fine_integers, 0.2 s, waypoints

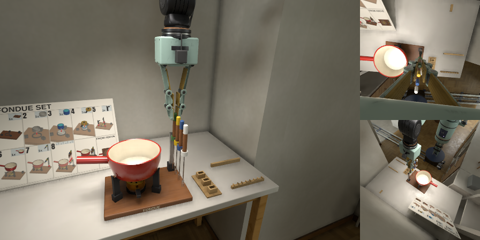R 1064 -6 994, 2 -1 -100, -6 -100 1, 12. Camera 462 223 1200, 87 -36 -34, -37 -93 3
106420,-617,99422,31333,-910,317,1213

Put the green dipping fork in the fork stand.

106421,-615,99449,31332,-908,311,2642
